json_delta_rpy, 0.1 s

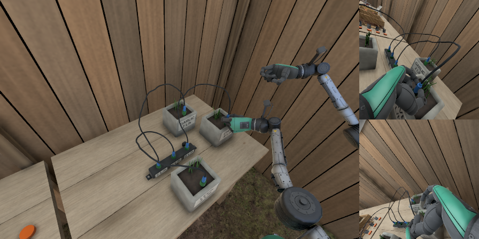R 699 -218 369, 9 94 -34, 100 -9 1, 24, tips 16 19 106, 16 74 108, 6 44 75, -10 40 66, -21 39 59. L 755 -85 165, 85 -25 -46, -29 -96 -1, 4, tips 21 -33 106, 19 -59 107, 6 -45 62, -10 -43 56, -22 -41 51. Base. Camera 447 497 722, 54 -47 -70, -61 -79 5

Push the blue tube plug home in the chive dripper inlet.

{"right": {"grip": 0.26}, "left": {"position": {"x": 0.0, "y": 0.3, "z": 4.2}, "rotation": {"roll": -0.2, "pitch": -1.2, "yaw": 0.0}, "grip": 0.06}}
